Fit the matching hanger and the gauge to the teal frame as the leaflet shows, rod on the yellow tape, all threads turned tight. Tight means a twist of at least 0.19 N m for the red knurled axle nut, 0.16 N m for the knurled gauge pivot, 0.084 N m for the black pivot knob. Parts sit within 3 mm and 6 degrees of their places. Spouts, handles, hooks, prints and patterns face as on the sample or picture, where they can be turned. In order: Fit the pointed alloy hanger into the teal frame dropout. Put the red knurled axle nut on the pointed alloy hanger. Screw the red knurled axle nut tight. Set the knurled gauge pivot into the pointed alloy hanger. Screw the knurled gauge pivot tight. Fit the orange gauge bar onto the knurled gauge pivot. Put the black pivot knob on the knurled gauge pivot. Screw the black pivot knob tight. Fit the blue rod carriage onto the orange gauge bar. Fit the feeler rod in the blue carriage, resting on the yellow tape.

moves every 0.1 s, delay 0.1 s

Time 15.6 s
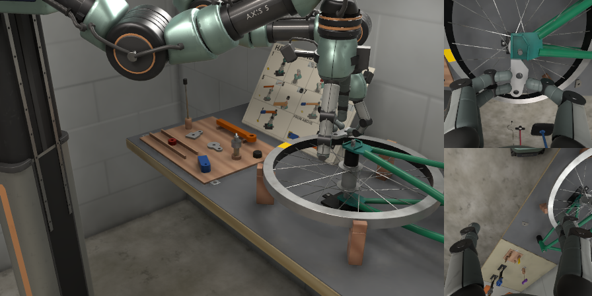C526 R542575419500600500531500595126t500425646i512574647m488574647e469543435 L568611495500600500560500420020t500520630i512484631m488483631e493551525

hold
hold
L500499502
L503499504
L508500506
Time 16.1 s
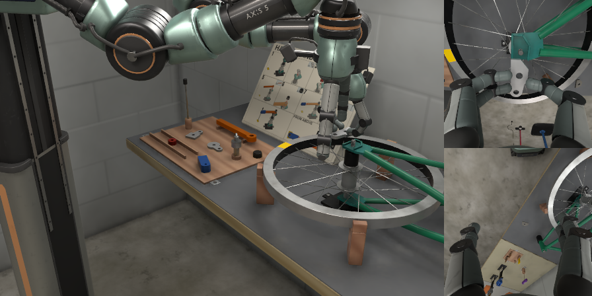C526 R542575419500600500531500595126t500425646i512574647m488574647e469543435 L568611496500600500560500420020t500520630i512484631m488483631e493551526

L511502508500501499500
L511506508
L508509507
L504509504
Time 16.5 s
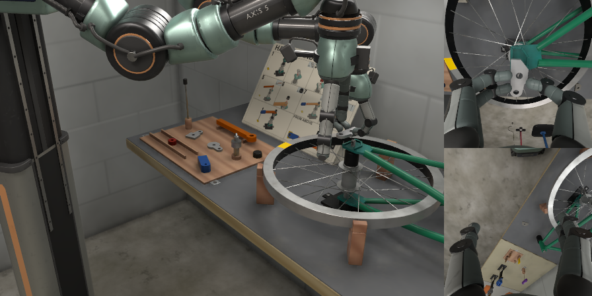C526 R542575419500600500531500595126t500425646i512574647m488574647e469543435 L572613499501600500559500419020t500520630i512484631m488483631e497548527

L500508502
L498507501
L498506500
L498506500
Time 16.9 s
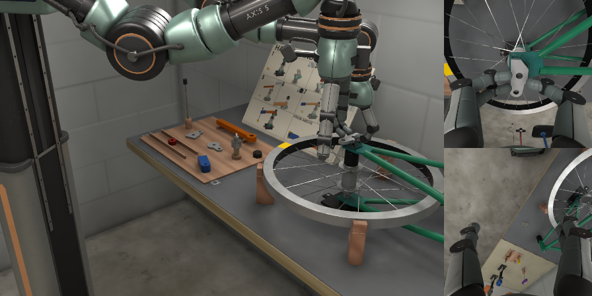C526 R542575419500600500531500595126t500425646i512574647m488574647e469543435 L574617500501600500559499419020t500520630i512484631m488483631e499546528

L498506501
L498505501
L498503501
L498501501t500494496m500503499
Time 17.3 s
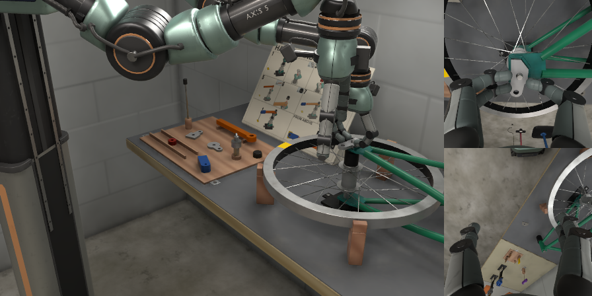C526 R542575419500600500531500595126t500425646i512574647m488574647e469543435 L574621500501600500559500419020t500521630i512484631m488483631e500545527

hold
hold
Lt500497499i500502499m500501500
Lt500500501i500501500m500501500
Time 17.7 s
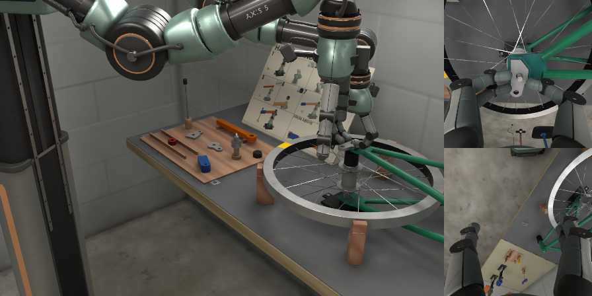C526 R542575419500600500531500595126t500425646i512574647m488574647e469543435 L574621500501600500559499419020t500520630i512484631m488483631e500545527

Lt500502500i500498500m500498500
Lt500503500i500497500m500497500
Lt500505500i500495500m500495500
L498499500t500507500i500492500m500491500
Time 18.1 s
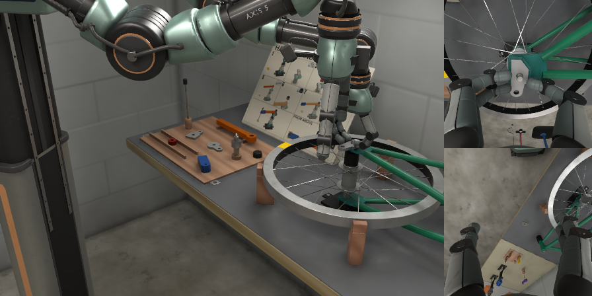C526 R542575419500600500531500595126t500425646i512574647m488574647e469543435 L574621500501600500559499419022t500522630i512483631m488482631e500545527

Lm500491500
Lt500505500m500494500
Lt500501500m500499500
Lt500498500
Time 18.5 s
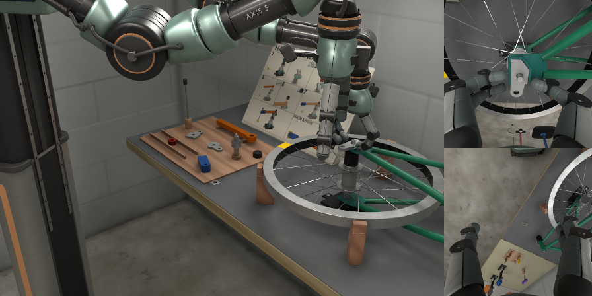C526 R542575419500600500531500595126t500425646i512574647m488574647e469543435 L574621500501600500559500419037t500528630i512475631m488474631e500545527

L498496501
L498492501
L498486501
L498479500
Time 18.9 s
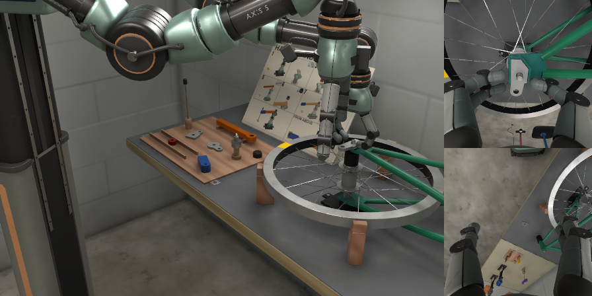C526 R542575419500600500531500595126t500425646i512574647m488574647e469543435 L574620500501600500559499419035t500527630i512475631m488474631e499545527

L497479500
L498484500
L498490500
hold
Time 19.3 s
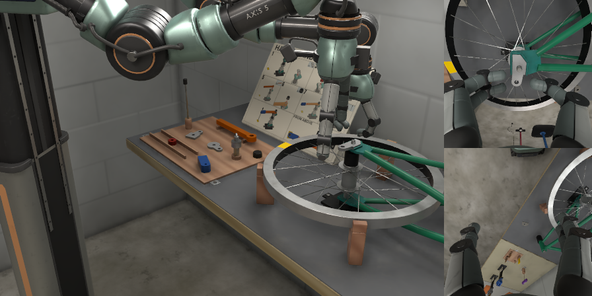C526 R542575419500600500531500595126t500425646i512574647m488574647e469543435 L574613500501600500559499419035t500526630i512475631m488475631e498547528

L499498501
hold
hold
L495498503500499498500t500501500i500499500m500499500
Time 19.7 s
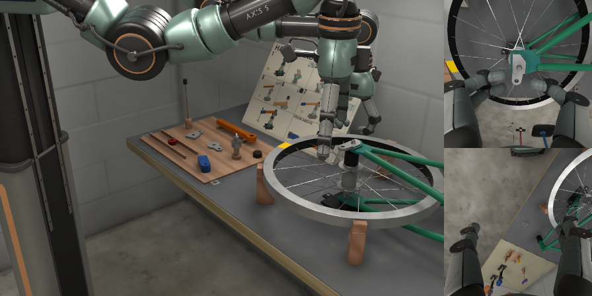C526 R542575419500600500531500595126t500425646i512574647m488574647e469543435 L574612500501600500559499419035t500526630i512475631m488475631e498547528

L490497508499497496500
L483500514498495493500
L479502518497494491500
L473505523496493489500
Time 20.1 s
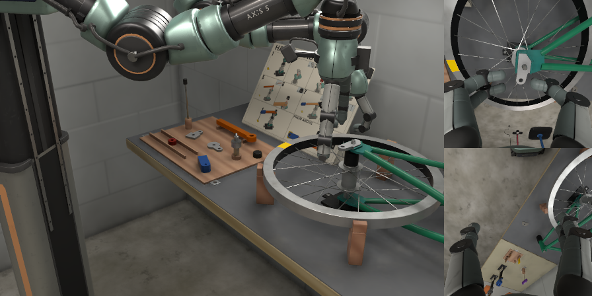C526 R542575419500600500531500595126t500425646i512574647m488574647e469543435 L569612504509600499563493423036t500527630i512474631m488474631e486559532

L469507527496492486500
L466509530495493484500
L462511533495494483500
L458514536495495482500
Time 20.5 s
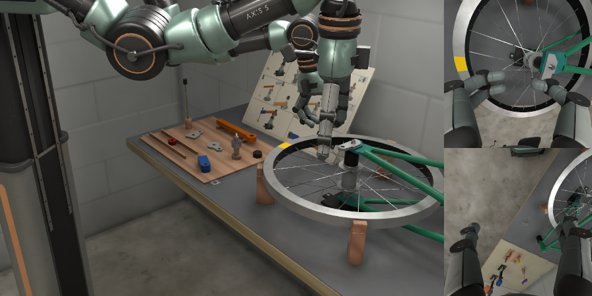C526 R542575419500600500531500595126t500425646i512574647m488574647e469543435 L558615513527596495567477430036t500527630i512474631m488474631e467570541

L455516539496497481500
L453517540499499481500
L451518540501502483500
L451519539504505486500
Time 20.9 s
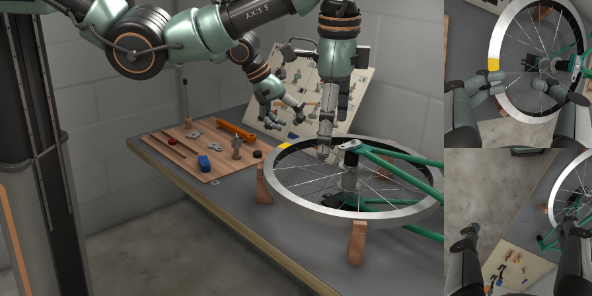C526 R542575419500600500531500595126t500425646i512574647m488574647e469543435 L539621529553585494561457434036t500527630i512474631m488474631e433574559

L451521540507506489500
L453520539509507493500
L452520539510508498500
L453518538510507503500
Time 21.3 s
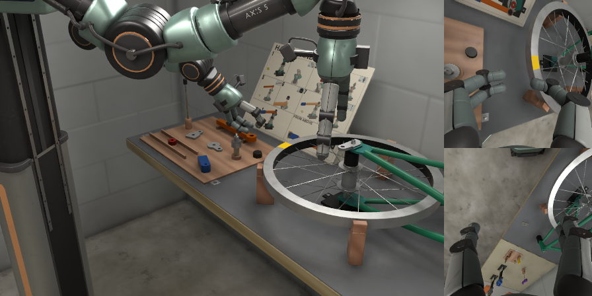C526 R542575419500600500531500595126t500425646i512574647m488574647e469542435 L518630545565576496548455425036t500527630i512474631m488474631e408564575

L453518539510506508500
L453517539508505512500
L453516540506503516500
L455515540504501519500
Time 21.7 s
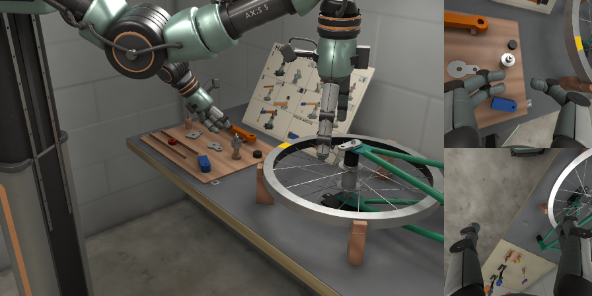C526 R542575419500600500531500595126t500425646i512574647m488574647e469542435 L497638561556583500544470416036t500527630i512474631m488474631e401551591

L455514541502498521500
L455514541500495522500
L456513540499493522500
L460512536499491520500
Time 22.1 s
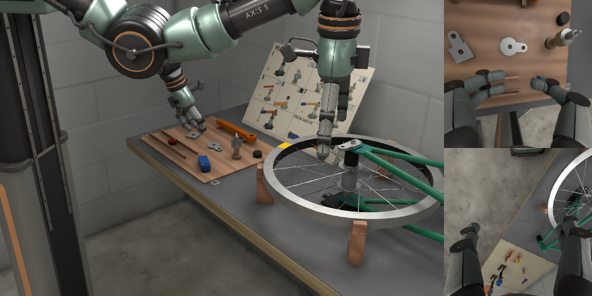C526 R542575419500600500531500595126t500425646i512574647m488574647e469542435 L476645578529596502553486416036t500527630i512474631m488474631e406538609

L466510530499491517500
L474508523499492513500
L482506515499494508500
L490504508499496504500
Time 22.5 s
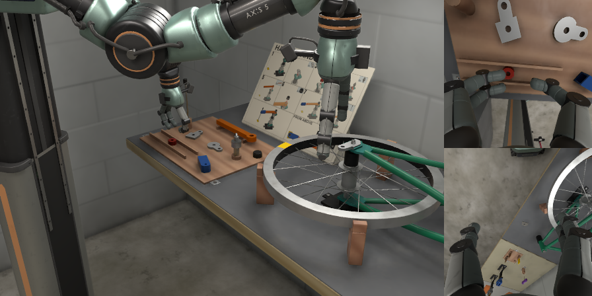C526 R542575419500600500531500595126t500425646i512574647m488574647e469542435 L461650591504600501565498424036t500527630i512474631m488474631e414531617

L495501503500498502500
hold
hold
hold
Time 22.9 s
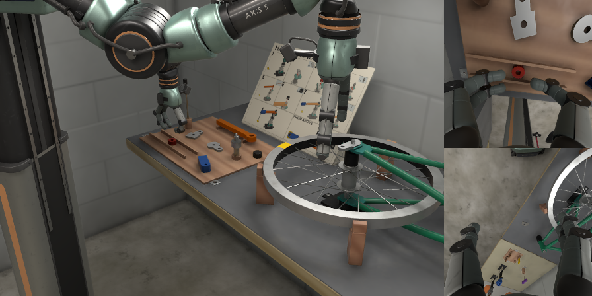C526 R542575419500600500531500595126t500425646i512574647m488574647e469542434 L458651593500600500568500427036t500527630i512474631m488474631e414530618

hold
hold
L499500499
hold
hold
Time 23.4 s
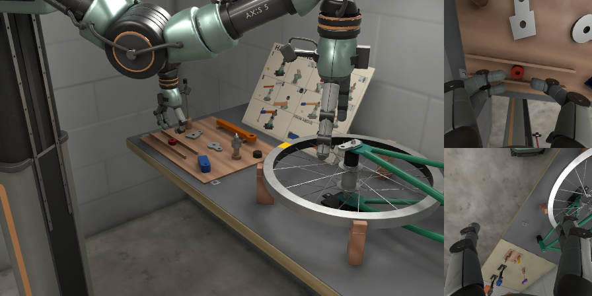C526 R542575419500600500531500595126t500425646i512574647m488574647e469542435 L458651593500600500568500426036t500527630i512474631m488474631e414531617

L498503499
L497508499t500499500i500501500m500501500
L497514499t500497499i500502499m500502499
L498518499t500498500m500502500
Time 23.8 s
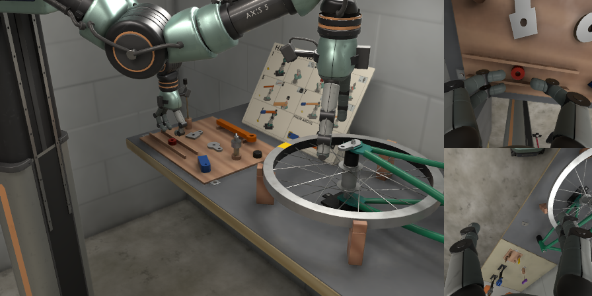C526 R542575419500600500531500595126t500425646i512574647m488574647e469542435 L457654593500600500568500426036t500527630i512474631m488474631e413533616

L498516499t500498499i500502499m500502499
L499511499t500497499i500503499m500503499
L499505499t500496499i500503499m500503499
Lt500501500i500501500m500501500
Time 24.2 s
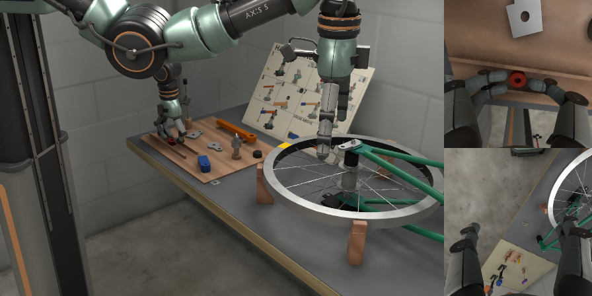C526 R542575419500600500531500595126t500425646i512574647m488574647e469542435 L457660592500600500568500426030t500524629i512477630m488477630e410540610

L499499500t500502501i500499501m500499501
Lt500498501i500503501m500503501
Lt500496501i500504501m500504501
Lt500495500i500505500m500505500
Lt500496500i500505500m500505500
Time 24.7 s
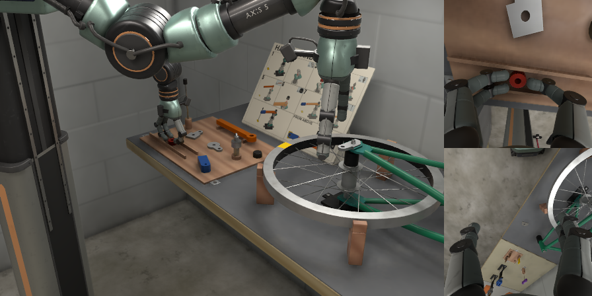C526 R542575419500600500531500595126t500425646i512574647m488574647e469542435 L457660592500600500568500426024t500521630i512480631m488480631e410540610

Lt500497500i500505500m500505500
Li500505500m500505500
Lt500501499i500501499m500501499
Lt500499498i500502498m500502498
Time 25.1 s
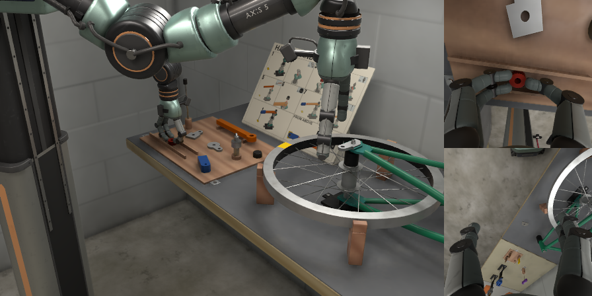C526 R542575419500600500531500595126t500425646i512574647m488574647e469542435 L457660592500600500568500426019t500520630i512483631m488483631e410540610

Lt500497497i500502498m500502498
hold
Lt500496499i500503499m500503499
Li500504499
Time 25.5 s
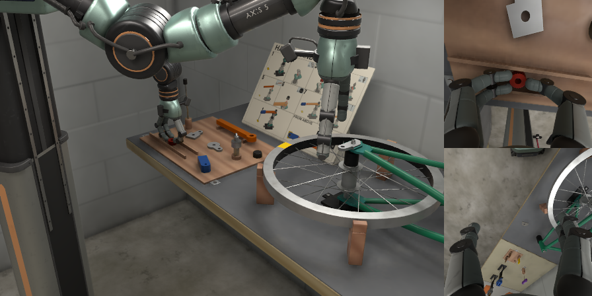C526 R542575419500600500531500595126t500425646i512574647m488574647e469542435 L457660592500600500568500426019t500520629i512483630m488484630e410540610

hold
Lm500504499
L499494500
L499489499
L500485498500501499500
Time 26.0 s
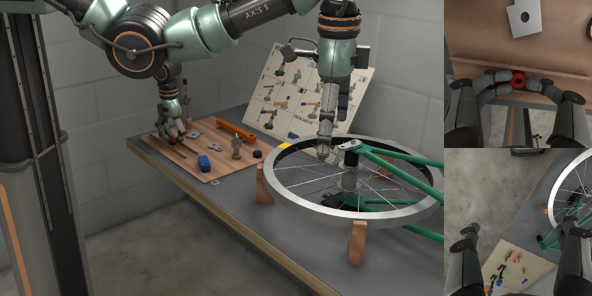C526 R542575419500600500531500595126t500425646i512574647m488574647e469542435 L457659592500600500568500426019t500520629i512484631m488484631e410539610

L504483495500501498500
L511482488501503495500
L519483480502505491500
L527483472503507487500
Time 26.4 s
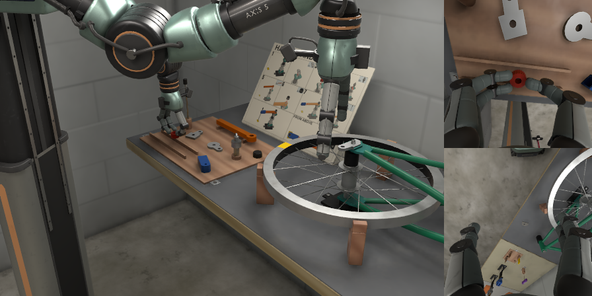C526 R542575419500600500531500595126t500425646i512574647m488574647e469542435 L461652589505600502565498424019t500520630i512484631m488484631e412534614

L535483466503508483500
L539482462503507481500
L541482460502507480500
L542482460501506480500
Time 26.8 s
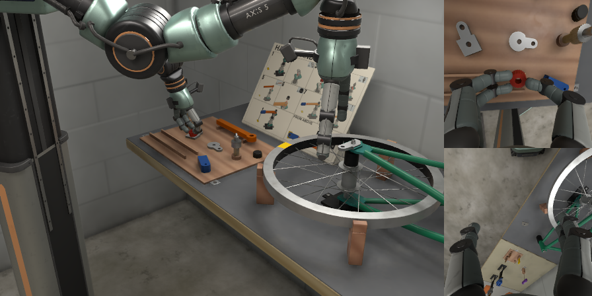C526 R542575419500600500531500595126t500425646i512574647m488574647e469542434 L478645575530595505555487417019t500520630i512484631m488484631e406541606

L542482461500504480500
L543481460498502481500
L543480461496501483500
L543479462493499486500
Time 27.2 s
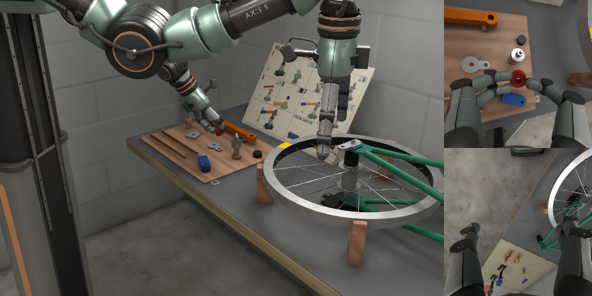C526 R542575419500600500531500595126t500425646i512574647m488574647e469542435 L498637559555583503545473415019t500520630i512484631m488484631e400552589

L542479463491498490500
L542478463490496495500
L543477463489495499500
L544477462489494504500
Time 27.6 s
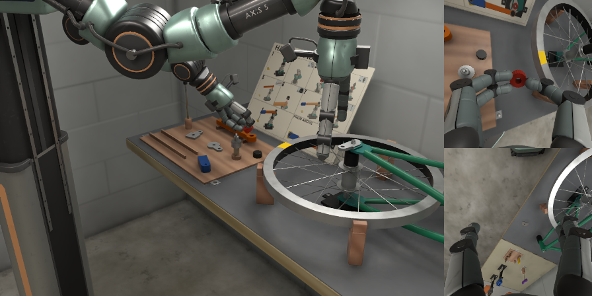C526 R542575419500600500531500595126t500425646i512574647m488574647e469542435 L518628544565576496545457421019t500520630i512484631m488484631e406563576

L543478463490494509500
L545477461491494513500
L544478461494494516500
L543480461497494519500
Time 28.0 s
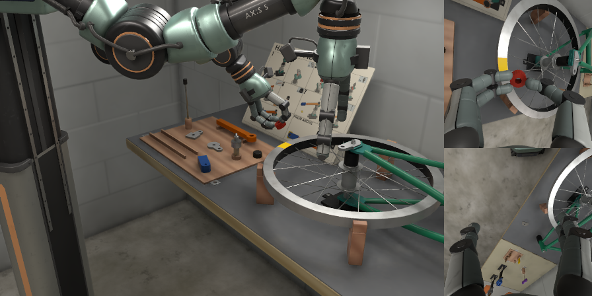C526 R542575419500600500531500595126t500425646i512574647m488574647e469542435 L538619528555583490558454432019t500520630i512484631m488484631e427573563

L542482461499494520500
L543482462501495521500
L540484463503497520500
L535487467504498517500
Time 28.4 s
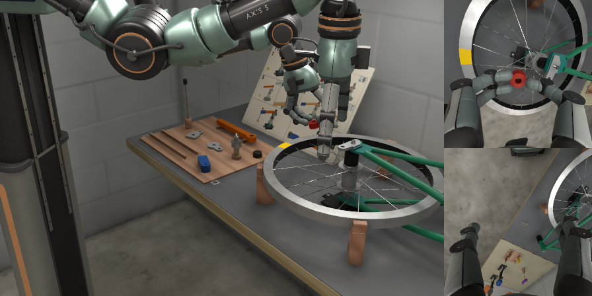C526 R542575419500600500531500595126t500425646i512574647m488574647e469543435 L557612513528596492574473438019t500520630i512484631m488484631e461572544

L530490472504499515500
L525493477504500512500
L521495480504500510500
L515499486503500508500
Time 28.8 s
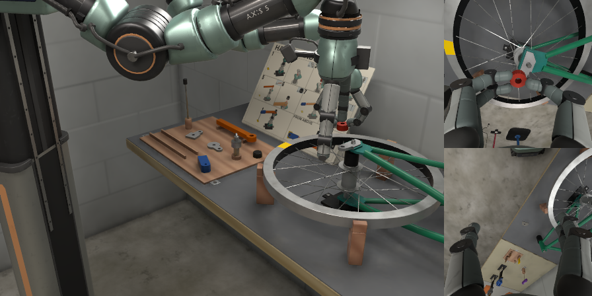C526 R542575419500600500531500595126t500425646i512574647m488574647e469543435 L570609501507600498578493438019t500520630i512484631m488484631e488557531

L509502491502500505500
L503503496
hold
L498499500
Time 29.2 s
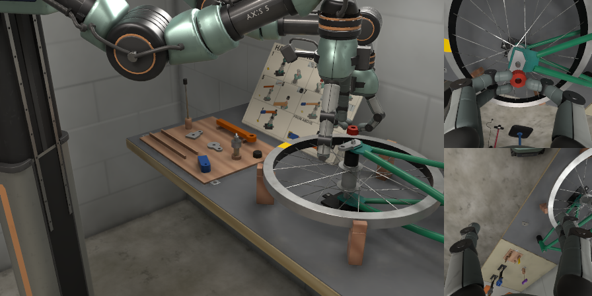C526 R542575419500600500531500595126t500425646i512574647m488574647e469543435 L574610498500600500579500438019t500520630i512484631m488484631e499546527

hold
hold
L500499502500499500500
L501500503499498500500
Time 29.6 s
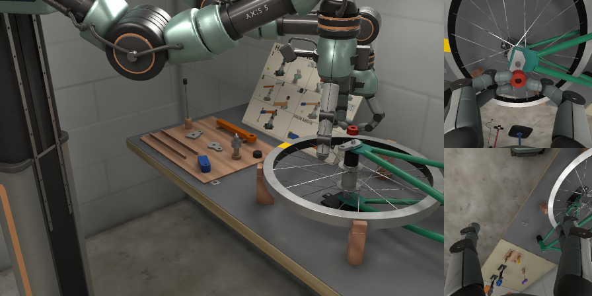C526 R542575419500600500531500595126t500425646i512574647m488574647e469543435 L574610498500600500579500439019t500520630i512484631m488484631e499545527

L501502505499497499500
L501504507499496498500
L501506506499496498500
L500507504499498499500
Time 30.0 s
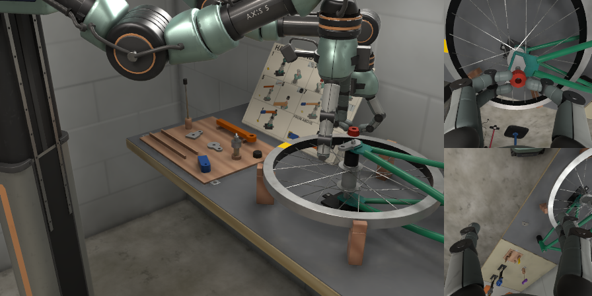C526 R542575419500600500531500595126t500425646i512574647m488574647e469543435 L575612500502600499582498442019t500520630i512484631m488484631e499546528

L499508501
L499506500
L498504500
L498504500
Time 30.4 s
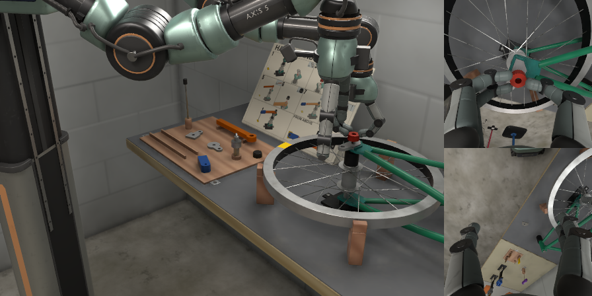C526 R542575419500600500531500595126t500425646i512574647m488574647e469543435 L575616500502600498582497443019t500520630i512484631m488484631e499546529

hold
hold
hold
L498500500500522500500
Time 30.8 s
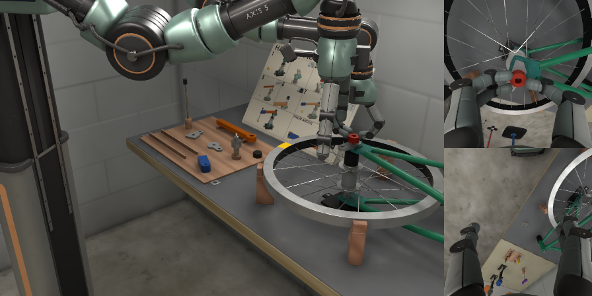C526 R542575419500600500531500595126t500425646i512574647m488574647e469543435 L576616501503600498582497443018t500520630i512484631m488484631e499546529

L498500500500545500500
L498500500500555500500
L498500500500555500500
L498500500500556500500
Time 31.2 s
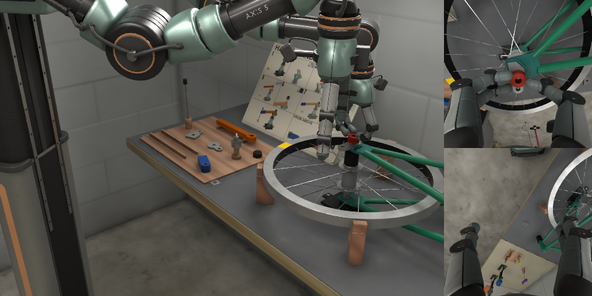C526 R542575419500600500531500595126t500425646i512574647m488574647e469543435 L576617501501600497534497406018t500520630i512484631m488484631e500545529

L498500500500556500500
L498500500500557500500
L498500500500556500500
L497500500500556500500
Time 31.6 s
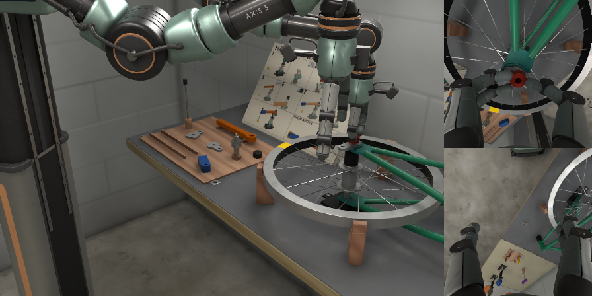C526 R542575419500600500531500595126t500425646i512574647m488574647e469543435 L576617501498600497453497412018t500520630i512484631m488484631e502542529

L497500500500556500500
L497500500500558500500
L497500500500557500500
L497500500500557500500
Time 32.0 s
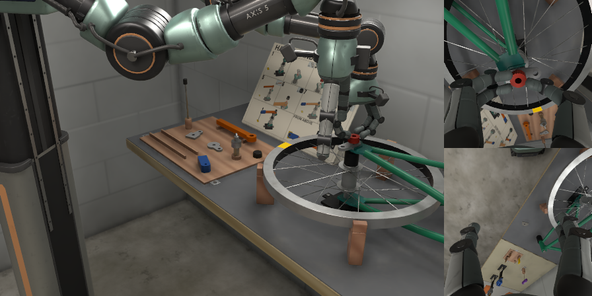C526 R542575419500600500531500595126t500425646i512574647m488574647e469543435 L576617501497600499403497474018t500520629i512484631m488484631e504540528

L497500500500557500500
L497500500500557500500
L497500500500557500500
L497500500500556500500
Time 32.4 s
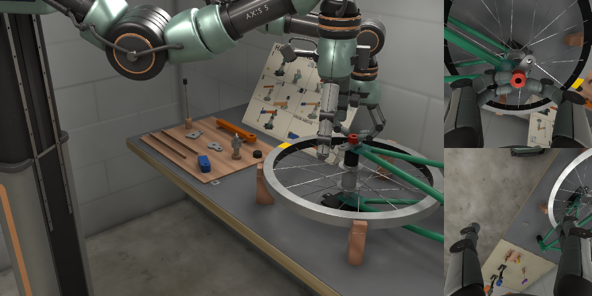C526 R542575419500600500531500595126t500425646i512574647m488574647e469543435 L576617500498600502416497555018t500520629i512484631m488484631e504539527

L497500500500556500500
L497499500500556500500
L497499501500556500500
L497499501500557500500
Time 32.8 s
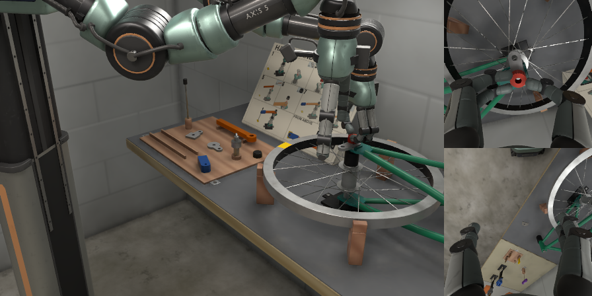C526 R542575419500600500531500595126t500425646i512574647m488574647e469543435 L576617500500600503483497598018t500520630i512484631m488484631e503540526

L497499501501557500500
L497499501500555500500
L497499501500555500500
L497499501500555500500
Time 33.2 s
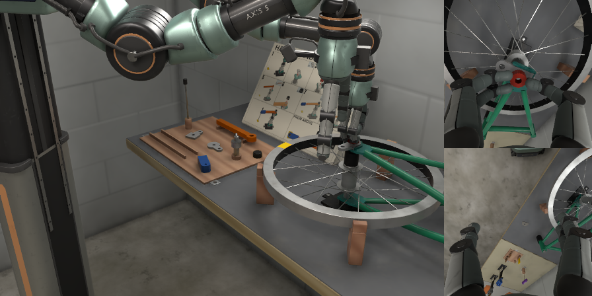C526 R542575419500600500531500595126t500425646i512574647m488574647e469543435 L576617500502600502561497579018t500520630i512484631m488484631e501543527

L497499501500556500500
L498499501500554500500
L498499501500550500500
L498499501500532500500i500504498m500504498
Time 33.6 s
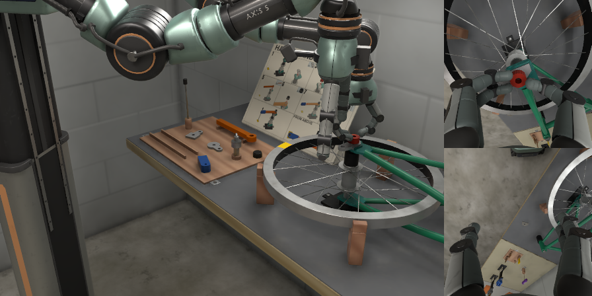C526 R542575419500600500531500595126t500425646i512574647m488574647e469543435 L576617500503600500599497511018t500520630i512484631m488484631e500545528

hold
L498499500500502500500
hold
hold
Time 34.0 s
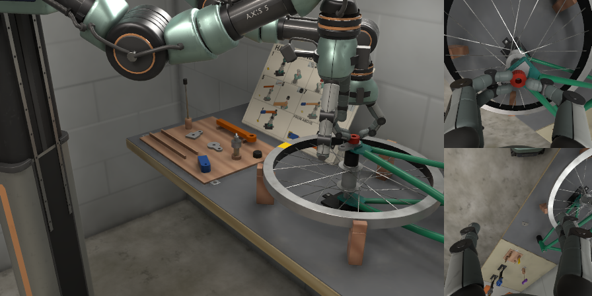C526 R542575419500600500531500595126t500425646i512574647m488574647e469543435 L576617500503600500600497491018t500520630i512484631m488484631e500545528

L498499500500499501500t500497499i500503498m500503498
L498499500501499503500t500499500i500501500m500501500
Lt500501500i500499500m500499500
L498498500500495501500t500503500i500498500m500498500
L498498501500476500500t500504500i500496500m500496500
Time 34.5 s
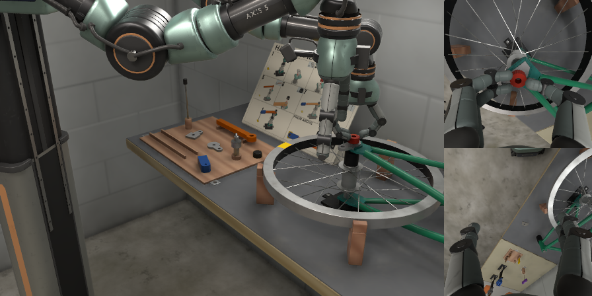C526 R542575419500600500531500595126t500425646i512574647m488574647e469543435 L576617500500600500600500492019t500520629i512484631m488484631e502543527

L498498501500455500500t500505501i500495500m500495500
L498498501500446500500t500504500i500493500m500493500
L498498501500443500500t500502500
L498499501500442499500
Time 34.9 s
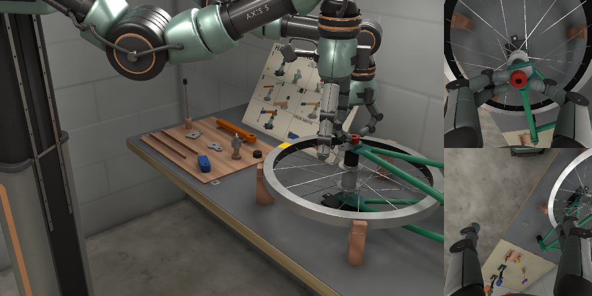C526 R542575419500600500531500595126t500425646i512574647m488574647e469543435 L575617500499600500590500544028t500525630i512479631m488479631e502542528

L498500501500442499500
L497500501500443500500
L498499501500443500500
L498500500500442500500
